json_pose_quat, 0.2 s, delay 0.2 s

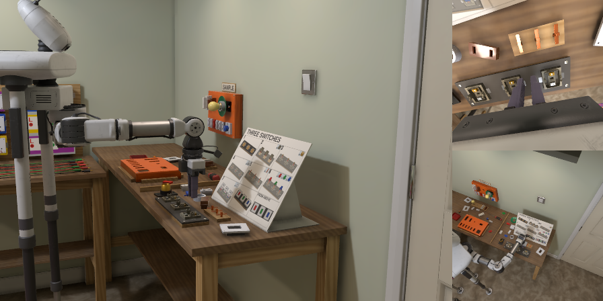R 705 -290 927, 1 -1 -100, 33 -94 1, 14. Base. Camera 688 -1881 1348, 8 98 -17, 100 -8 1
{"arm": {"position": [0.705, -0.290, 0.927], "rotation": [0.007, 0.986, 0.166, 0.001], "gripper": 0.014}, "base": [0.000, 0.000, 0.000]}

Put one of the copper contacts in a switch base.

{"arm": {"position": [0.781, -0.331, 0.925], "rotation": [0.002, 0.986, 0.166, -0.001]}}
